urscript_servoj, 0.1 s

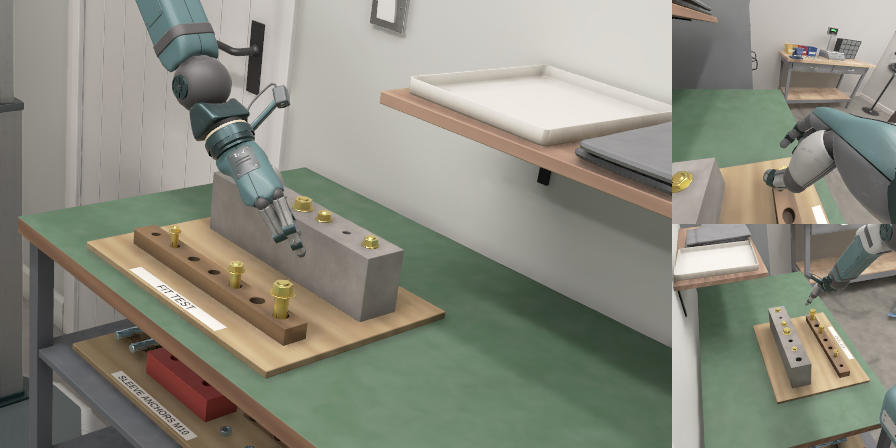R joints -1 78 60 -6 47, 832 46 142, 32 45 -83, 82 -58 0, 25, tips 16 19 124, 15 74 125, 6 44 74. Torso joints 867. Base. Camera 1711 -802 657, -64 67 -37, 69 72 11
servoj([-0.0146, 1.3606, 1.0440, -0.1080, 0.8290])
rq_move(188)
set_thumb([0.016, 0.019, 0.124])
set_index([0.015, 0.074, 0.125])
set_middle([0.006, 0.044, 0.074])
set_torso([0.867])
set_base([0.000, 0.000, 0.0000])

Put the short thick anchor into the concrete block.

servoj([0.0087, 1.4402, 0.9975, -0.1569, 0.8691])
set_thumb([0.015, 0.019, 0.125])
set_index([0.016, 0.075, 0.125])
set_middle([0.007, 0.044, 0.074])
set_base([0.000, 0.000, 0.0003])
